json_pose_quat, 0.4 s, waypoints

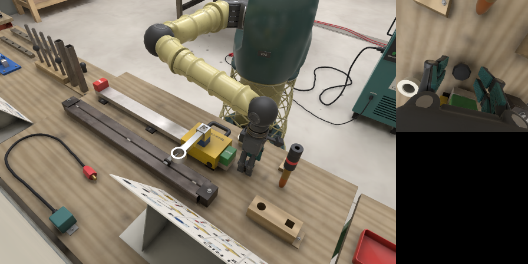R 793 74 894, 1 0 -100, 98 -20 1, 67. Base. Camera 1385 93 1611, -66 -24 -71, -35 94 1
{"arm": {"position": [0.793, 0.074, 0.894], "rotation": [0.004, 0.773, 0.634, 0.002], "gripper": 0.067}, "base": [0.000, 0.000, 0.000]}

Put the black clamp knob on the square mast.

{"arm": {"position": [0.793, 0.074, 0.875], "rotation": [0.004, 0.773, 0.634, 0.003]}}
